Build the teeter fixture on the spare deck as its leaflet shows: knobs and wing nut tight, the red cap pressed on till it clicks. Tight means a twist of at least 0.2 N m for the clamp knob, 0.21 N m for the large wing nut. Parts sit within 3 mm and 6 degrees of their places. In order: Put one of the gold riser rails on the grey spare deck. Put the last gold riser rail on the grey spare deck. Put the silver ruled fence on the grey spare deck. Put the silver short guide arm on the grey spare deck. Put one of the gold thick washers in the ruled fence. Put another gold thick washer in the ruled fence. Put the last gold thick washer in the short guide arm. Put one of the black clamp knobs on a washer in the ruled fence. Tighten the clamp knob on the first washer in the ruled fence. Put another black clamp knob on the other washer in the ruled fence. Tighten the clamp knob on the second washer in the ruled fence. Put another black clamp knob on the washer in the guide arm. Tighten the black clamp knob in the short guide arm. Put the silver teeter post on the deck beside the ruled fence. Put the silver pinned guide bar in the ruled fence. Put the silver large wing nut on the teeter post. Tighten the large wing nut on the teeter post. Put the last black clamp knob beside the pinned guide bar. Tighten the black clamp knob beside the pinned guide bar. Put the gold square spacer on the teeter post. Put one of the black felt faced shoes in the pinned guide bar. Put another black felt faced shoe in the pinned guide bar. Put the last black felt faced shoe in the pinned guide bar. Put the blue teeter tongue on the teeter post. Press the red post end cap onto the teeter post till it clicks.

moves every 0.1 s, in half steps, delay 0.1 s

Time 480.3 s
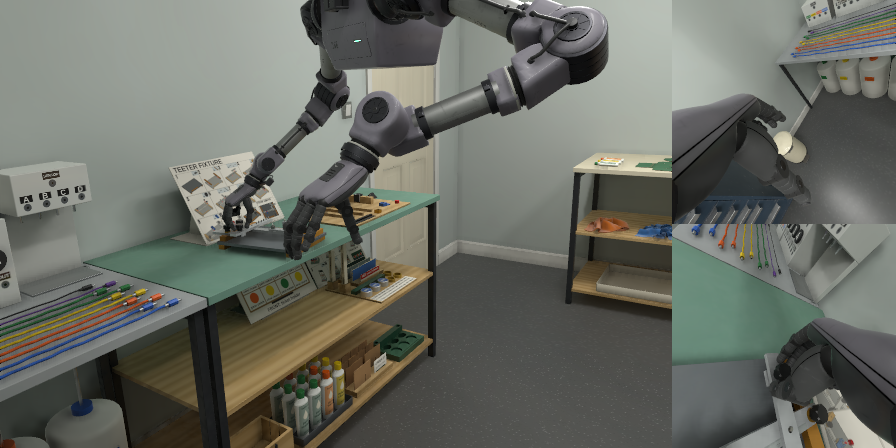C515 R415616687500600501411500455028t515525624i522568625m505568625r489540566l473538559e496512700 L493566464500600500591500541096t515512623i526395624m505394625r484394622l460398603e594493472

R502500501499456497500
R500498500498456499500
R500498500501448498500
R500498500501422498500
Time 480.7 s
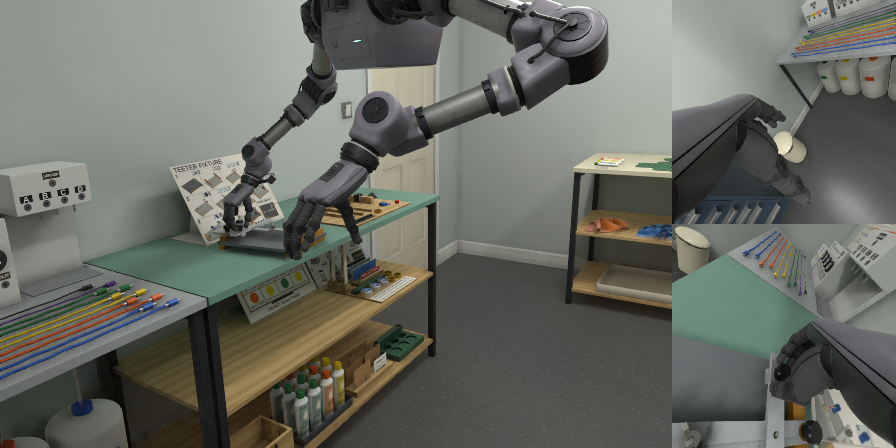C515 R415616687500600500430500428028t515525624i522568625m505568625r489540566l473538559e486508703 L493566464500600500591500541096t515512623i526395624m505394625r484394622l460398603e594493472

R499500502499400497500
R499500502499392497500
R502500501499386497500
R503500503501386498500
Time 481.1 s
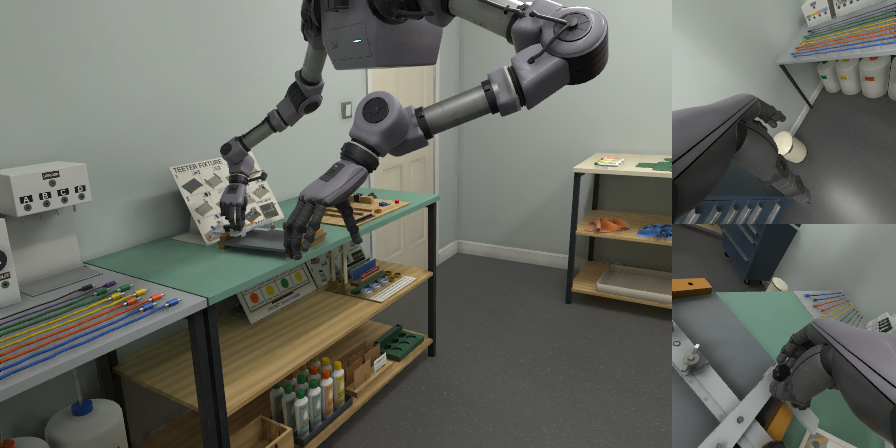C515 R415616687499600500496500400028t515525624i522568625m505568625r489540566l473538559e474514696 L493566464500600500591500541096t515512623i526395624m505394625r484394622l460398603e594493472

R501500503502394496500
R502500501502412495500
R501500498502434495500
R502500501503466497500
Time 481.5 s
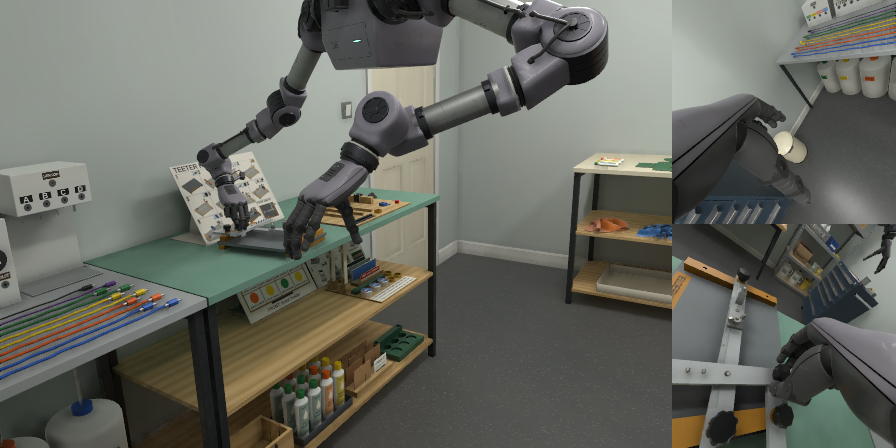C515 R415616687499600499562500422028t515525624i522568625m505568625r489540566l473538559e458522680 L493566463500600500591500541096t515512623i526395624m505394625r484394622l460398603e594493472

hold
hold
hold
Rt500502500i500497500m500497500
